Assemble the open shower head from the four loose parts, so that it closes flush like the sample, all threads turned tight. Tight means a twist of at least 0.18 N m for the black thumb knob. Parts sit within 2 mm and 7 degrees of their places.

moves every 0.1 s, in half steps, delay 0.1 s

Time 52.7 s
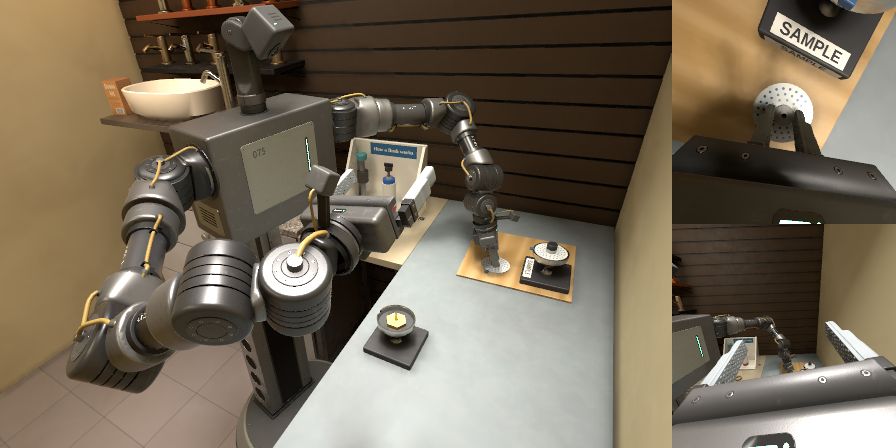C530 R515550374553483583581481444110e422592344 L614691503530595490470500405026e588585558

L483418487503510500500
L470408475504518502500
L453410460506526501500e506458491
L439422450507532500500e513458471
L426436440509536499500e517464448
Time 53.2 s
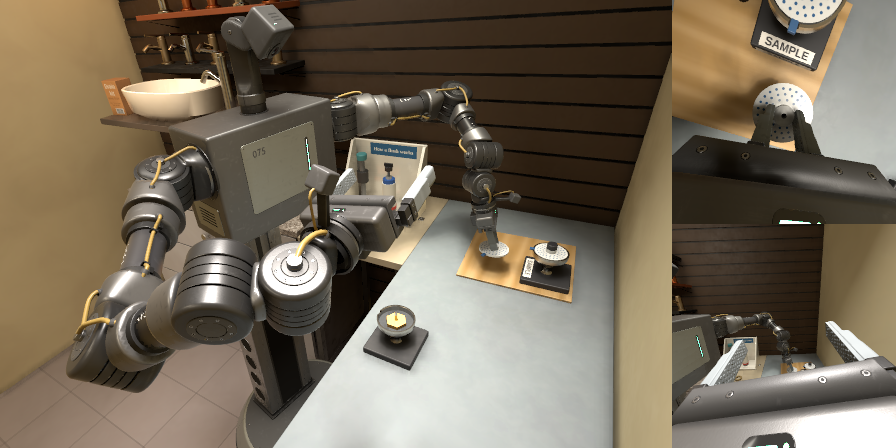C530 R515550374553483583581481444110e422592344 L609674500528595489461501408026e587576561

L420452434509536499500e518468433
L415466431506536498500e520474416
L411474429506536498500e517476408
L410482427504538499500e513480399
L409486426504538499500e509482390
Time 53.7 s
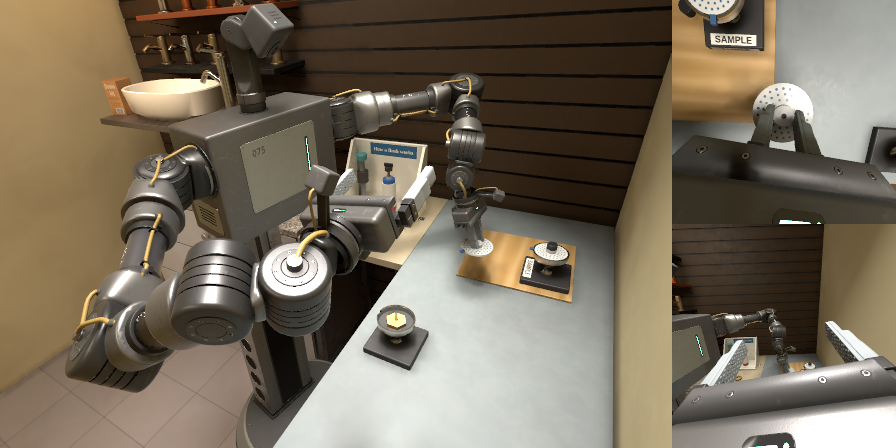C530 R515550374553483583581481444110e421592344 L590660485526595486435507424026e591569544

L407492427503536500500e503488389
L406498425501538502500e496494386
L405502428498538504500e489498394
L407502427498538507500e483496399
L407502427498538507500
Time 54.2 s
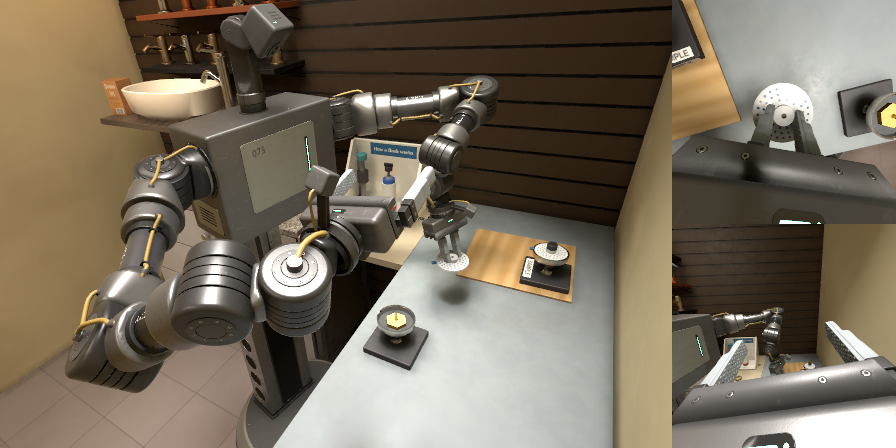C530 R515550374553483583581481444110e421592344 L565657465520596480413508452026e592566516

L406504425498540507500
L406506425495540506500
L407508427493538508500
L409510430494534505500
L411512432494528505500e462518417
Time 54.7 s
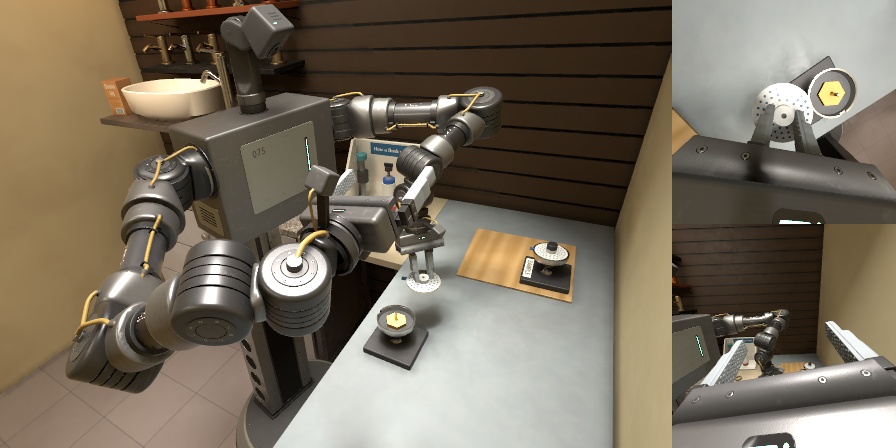C530 R515550374553483583581481444110e421592344 L542658446507596472401502483026e586569494

L422516441495520504500e461514422
L439520453
L466522473498504501500
L485522489
L499516498
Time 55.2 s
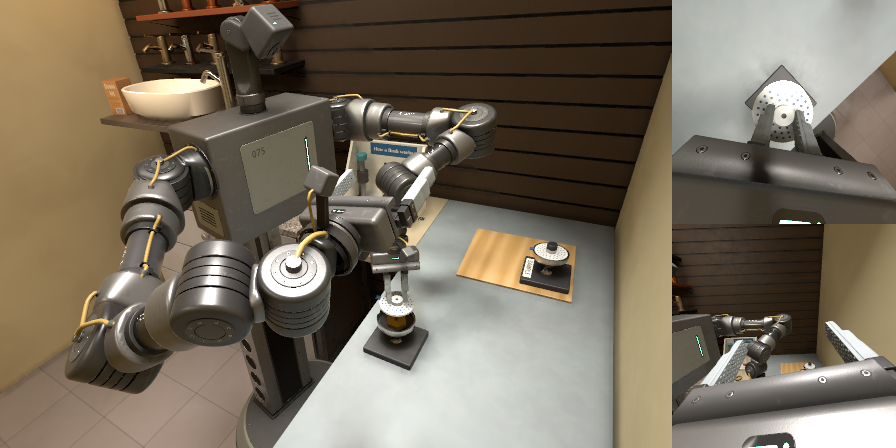C530 R515550374553483583581481444110e421592344 L525662433500595469400500498026e577574476

hold
hold
hold
hold
L500508500
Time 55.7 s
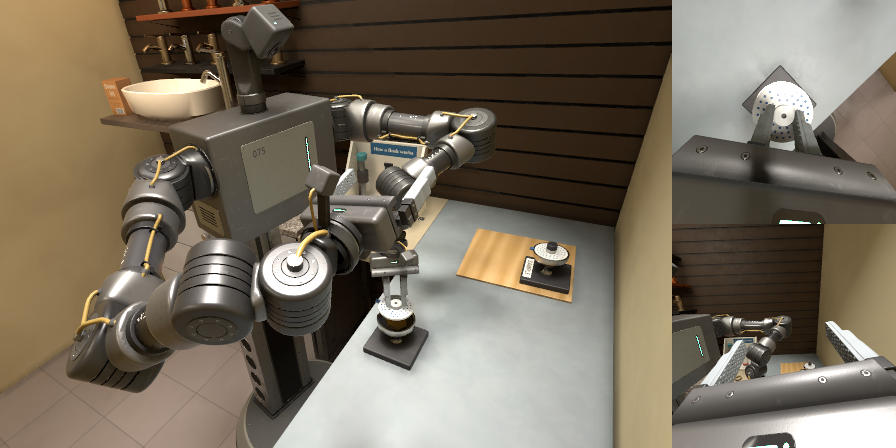C530 R515550374553483583581481444110e421592344 L524663432500595469400500498026e577576476

L500512500500502500500
L498516501
L500514500
L500514500
L500512500
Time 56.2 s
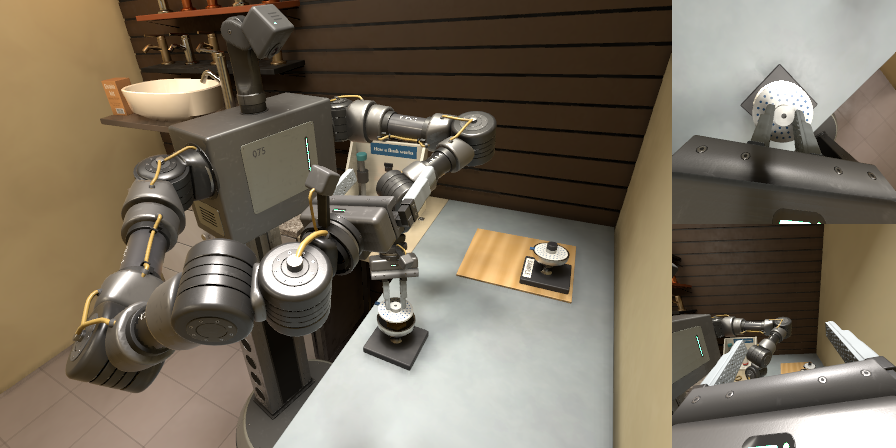C530 R515550374553483583581481444110e421592344 L524666432500595469400499499026e577578476

L500512500
L500510500
hold
hold
hold
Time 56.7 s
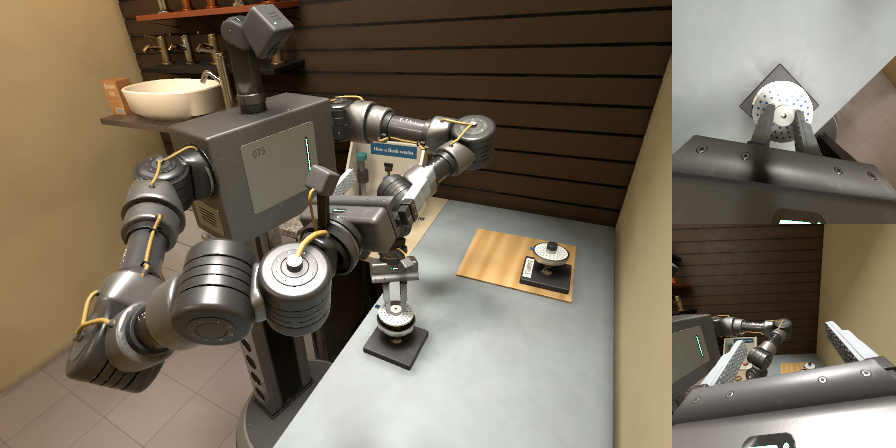C530 R515550374553483583581481444110e421592344 L524668432500595469400500499026e577580476

L498508501
L500516503
L501520502
L500518500
L500514500
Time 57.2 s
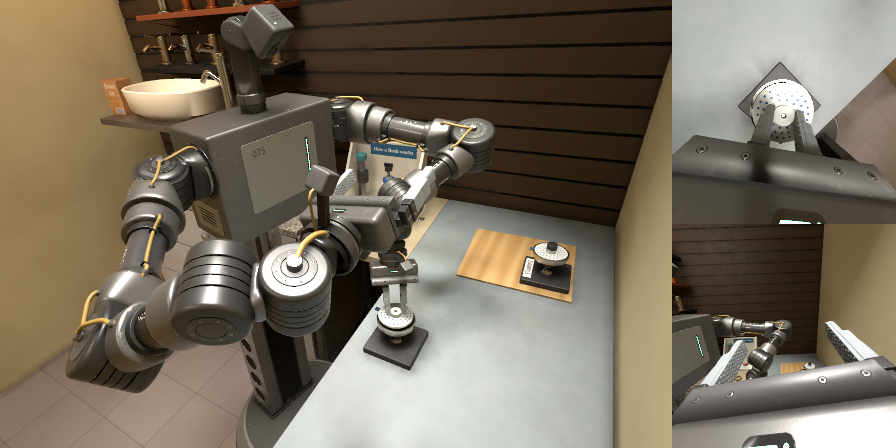C530 R515550374553483583581481444110e421592344 L524670432500595469400500499026e577582477

L500512500
L500510500
L500510500
hold
L500504500
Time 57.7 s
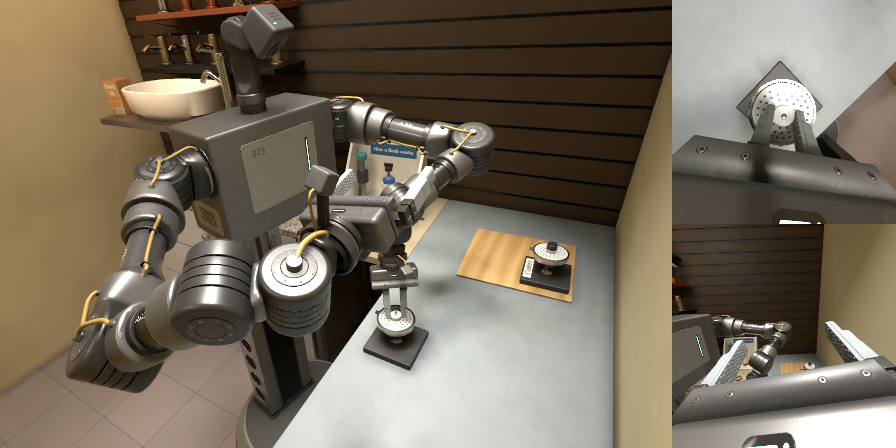C530 R515550374553483583581481444110e421592344 L524673432500595469400500499026e577585477

hold
hold
L500504500500498500510
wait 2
L500502500
L500496500
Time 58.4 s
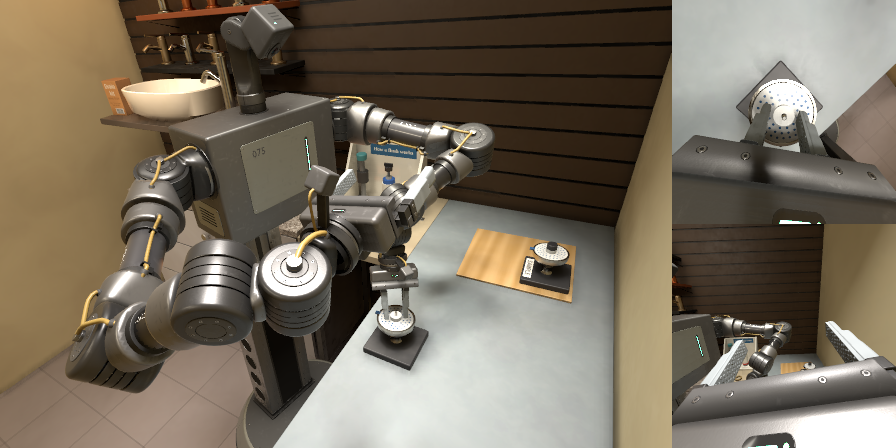C530 R515550374553483583581481444110e421592344 L524673432500595469400500498036e577585477

L498486501
L500468500
L501444502
L508422504499500498503
L515404511500498497500
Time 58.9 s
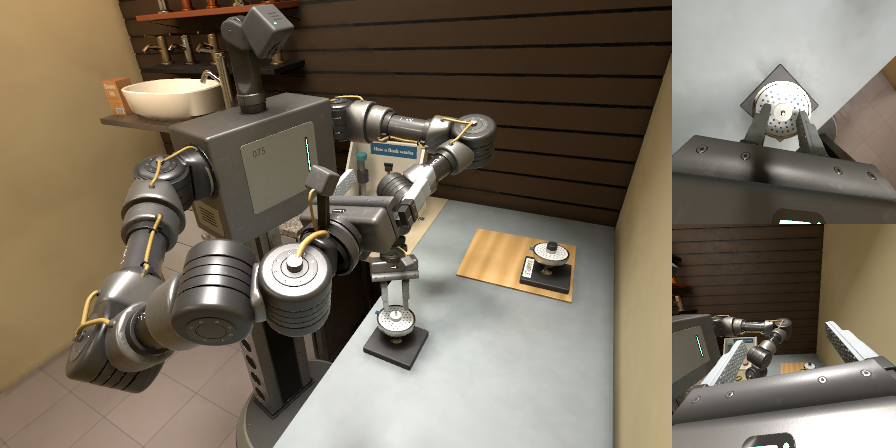C530 R515550374553483583581481444110e421592344 L524667432500595469400499498036e577580476

L534400520500494497500e512394531
L557410530502492496500
L581436543502490496500
L596468554504488495500
L608490560504488492500
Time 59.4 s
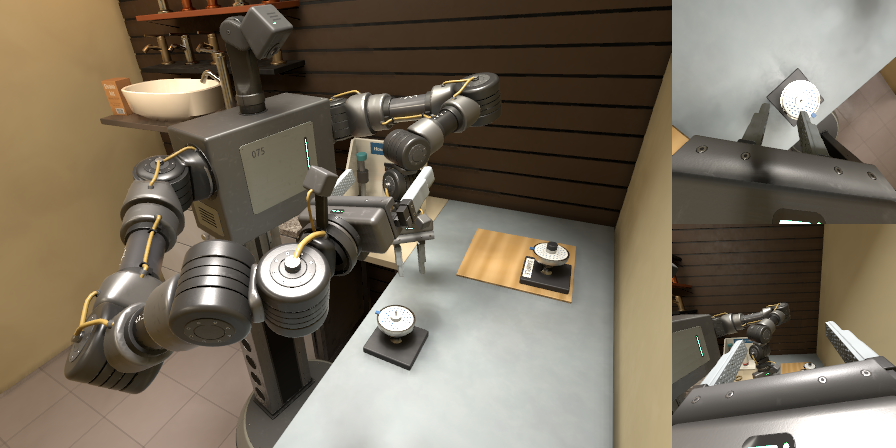C530 R515550374553483583581481444110e421592344 L537644439505595469400503492039e582558487

L611500560505488489500
L610502559506486488500e528494596
L608504560506486488500e515476588
L607502558507486490500e508476583
L610502559509486489500e510486585
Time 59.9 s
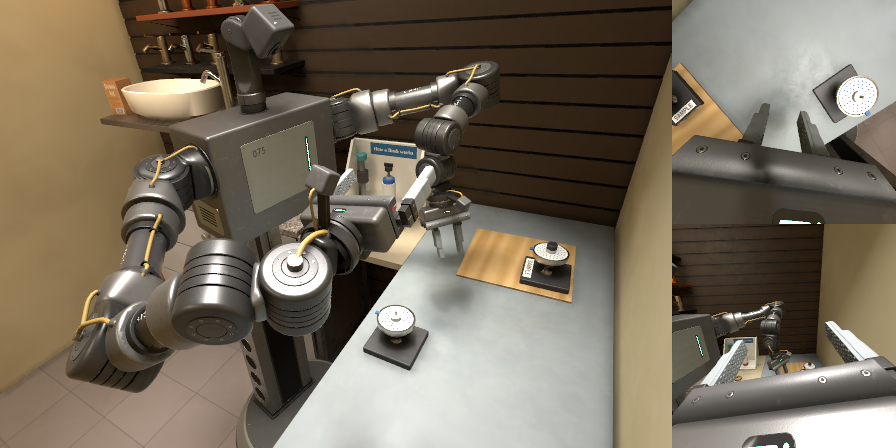C530 R515550374553483583581481444110e421592344 L565643454516595475402512482039e590556512

L610502559507486490500
L611502560507488490500
L608502560504488492500
L605502559502488493500
L605502559502488496500
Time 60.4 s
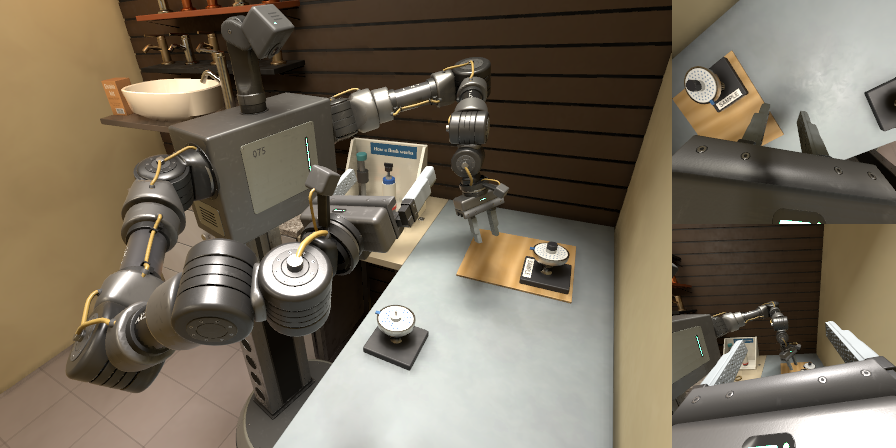C530 R515550374553483583581481444110e421592344 L592643469526595482406520472039e591557533

L606502557499488498500e491510573
L606502557496490501500e490520571
L604502555492490503500e488520568
L604502558491490504500
L603500556488490504500
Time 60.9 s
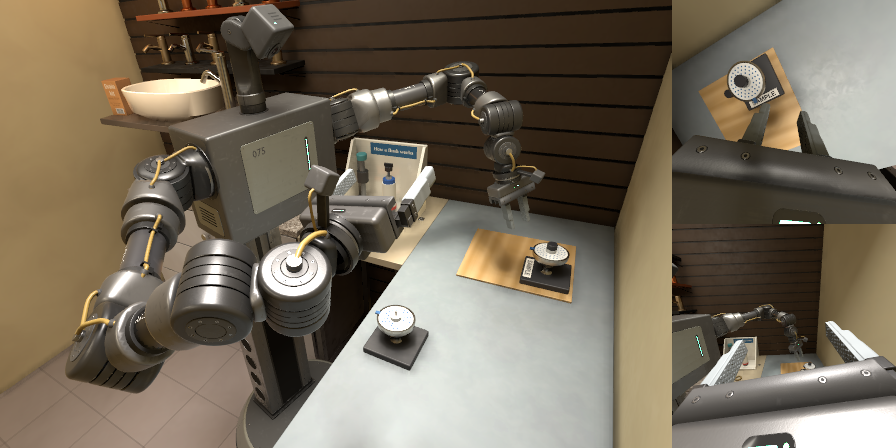C530 R515550374553483583581481444110e421592344 L618643483526595482409518463039e589561552

L603500556486492505500
L602502555486492505500
L603504556485492506500
L603506553485492506500
L598524553485492506500
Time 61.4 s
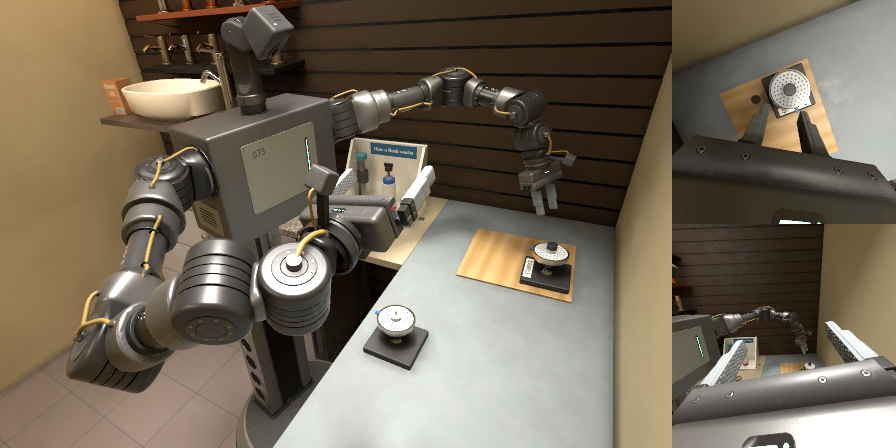C530 R515550374553483583581481444110e422592344 L644643498522593472411508455039e587566560

L586548546486494505500
L566578536490496503500
L544602523494496502500
L521616509
L507620502
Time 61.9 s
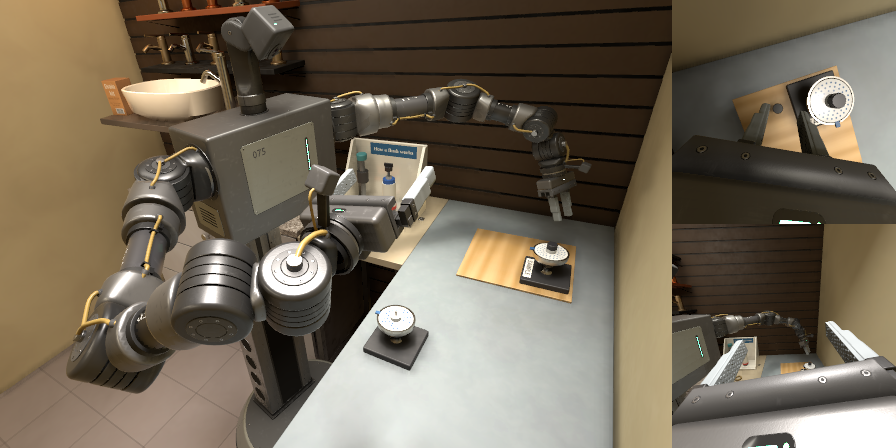C530 R515550374553483583581481444110e422592344 L661657507520592465413500451039e590575552

L499614498
L496600498
L498576497
L499550498
L499528498
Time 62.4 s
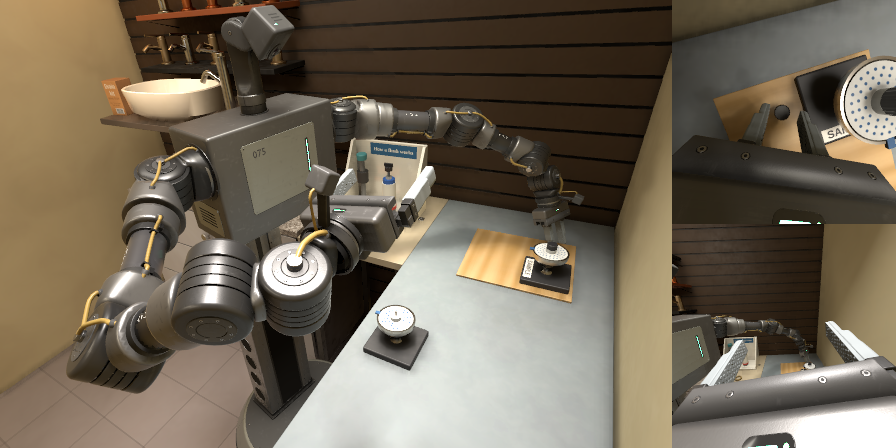C530 R515550374553483583581481444110e422592344 L662683507520592465413500450039e590591544

hold
hold
hold
L500512500
L500524500498500501500
L497532500
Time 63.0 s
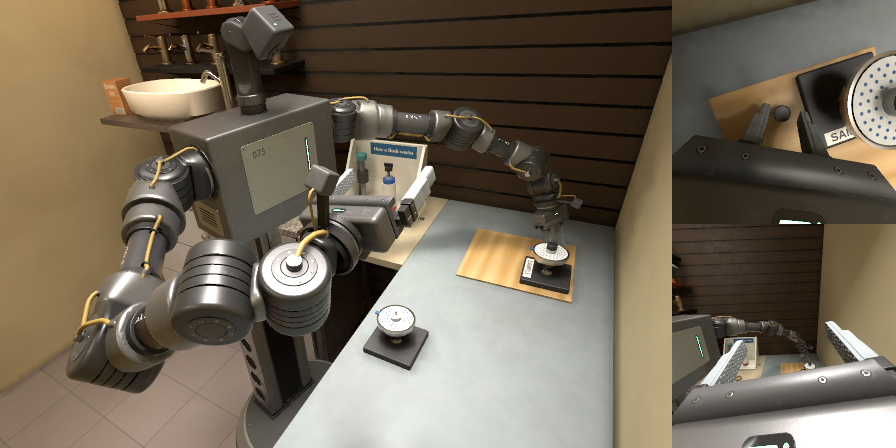C530 R515550374553483583581481444110e422592344 L661685507520591465413500450039e590594542

L498532501
L500526500
L500520500
L500512500
L500508500
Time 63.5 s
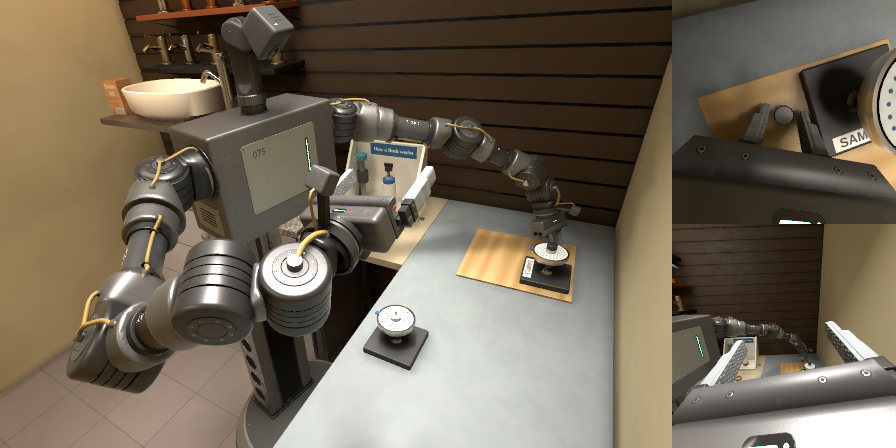C530 R515550374553483583581481444110e422592344 L661692507520591464413499450039e589599538

hold
hold
L500502500
L500502500500500500493
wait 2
L500502500500500500493
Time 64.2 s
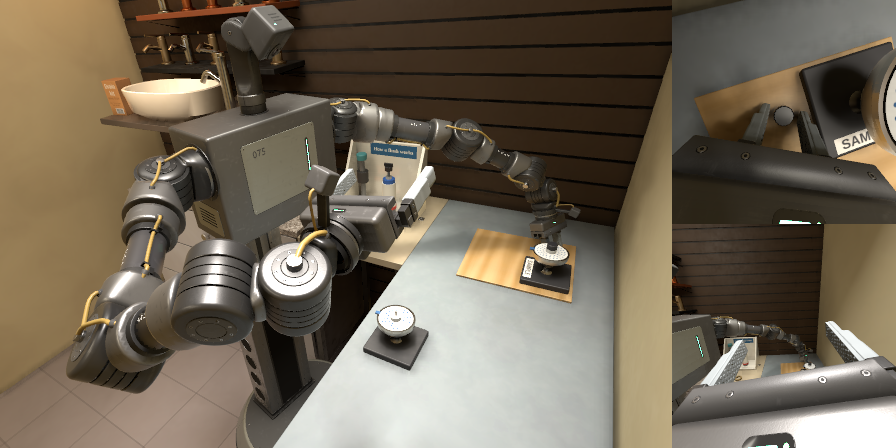C530 R515550374553483583581481444110e422592344 L661693507520591464413499450035e589600537

L500502500500500500493
L500502500500500500493
hold
L500502500500500500493
L500502500500500500504
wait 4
L500492500
L498478501
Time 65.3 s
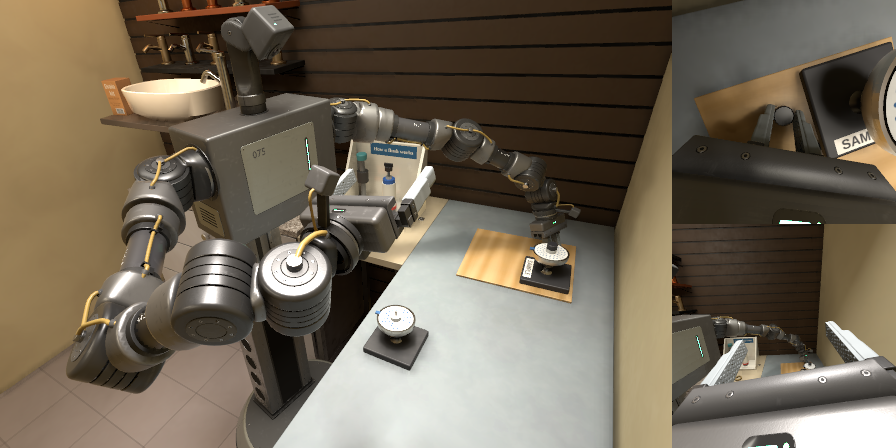C530 R515550374553483583581481444110e422592344 L661693507520591464413499450027e589600537

L500454500
L500434500
L500410500
L494396499
L477394489502500499500e495416558
